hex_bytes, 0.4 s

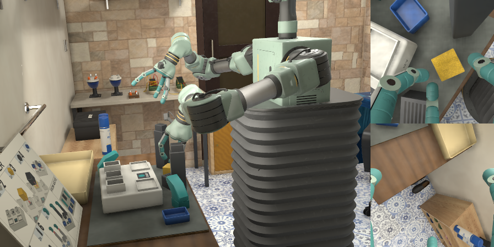R -157 286 1641, -57 81 -16, -62 -29 73, 142, tips 0 -82 147, 71 41 147, -71 41 147. L -81 469 1346, -39 91 16, 38 0 93, 43, tips 0 62 147, 12 -7 147, -12 -7 147. Base. Camera 1334, -1 25 97, 100 5 0

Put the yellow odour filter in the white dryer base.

8008008008008008000008008008008008008008008008007D67FB86D800800800B1F800800800800800800800800800800800800
